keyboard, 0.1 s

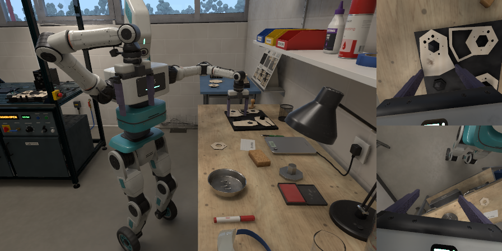R -196 286 816, 0 100 0, 62 0 79, 128. L 319 569 1445, 0 100 0, 100 0 7, 103. Base. Camera 592, -1 41 91, 100 2 0

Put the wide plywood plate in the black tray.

L> z15
